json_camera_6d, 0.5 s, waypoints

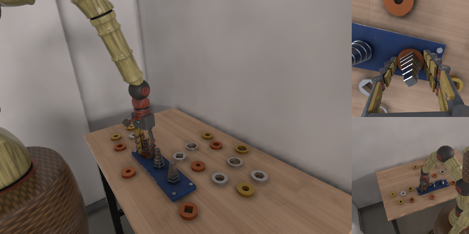R -126 147 897, 5 91 40, -76 -23 61, 59. Base. Camera 533, -6 -91 -41
{"arm": {"position": [-0.126, 0.147, 0.897], "rotation": [-0.653, 0.338, -0.678, -0.756, -0.229, 0.614], "gripper": 0.059}, "base": [0.000, 0.000, 0.000]}

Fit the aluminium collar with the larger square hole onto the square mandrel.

{"arm": {"position": [-0.127, 0.137, 0.893], "rotation": [-0.653, 0.336, -0.679, -0.756, -0.228, 0.614], "gripper": 0.076}, "base": [0.000, 0.000, 0.000]}
